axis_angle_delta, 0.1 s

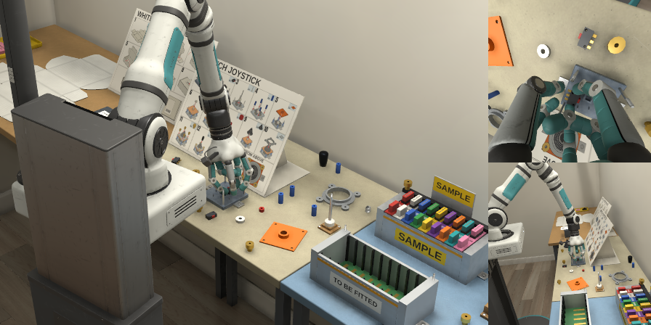R 477 59 849, -3 -24 -97, 70 68 -20, 29, tips 0 -26 147, 20 -7 147, -12 -17 93, -12 17 147, -25 -8 146. Base. Camera -980 -1042 2034, 69 50 -52, 59 -81 0

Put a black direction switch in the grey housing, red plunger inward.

position: 0.0 0.0 0.0; rotation: 0.39 0.50 -0.77 0.3; gripper: 1.4; thumb: 0.0 0.0 0.0; index: -0.6 0.4 -0.3; middle: 0.0 0.0 0.0; ring: 0.6 -0.5 -0.3; little: 0.0 0.0 0.0
base: 0.0 0.0 0.0
